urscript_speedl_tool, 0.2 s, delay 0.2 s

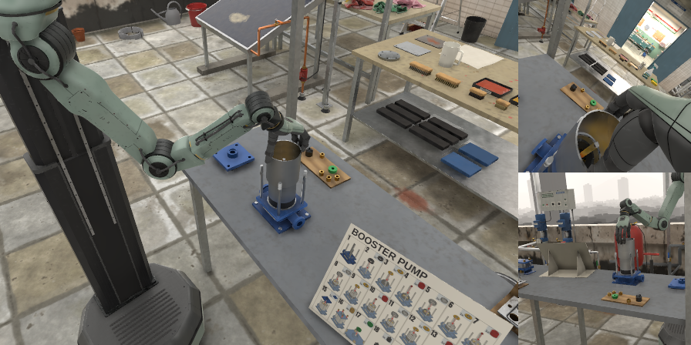R 82 758 997, -1 100 5, 77 -2 64, 110, tips 19 -11 148, 27 117 150, 6 119 150, -16 112 146. Base. Camera 1049, 0 65 76, 100 0 0

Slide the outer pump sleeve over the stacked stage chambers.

speedl(in_tool([-0.007, -0.005, 0.174, 0.00, 0.00, 0.00]), a=5)
rq_move(45)
set_thumb([0.000, 0.000, 0.000])
set_index([0.000, 0.000, 0.000])
set_middle([0.000, 0.000, 0.000])
set_ring([0.000, 0.000, 0.000])
set_base([0.000, 0.000, 0.00])
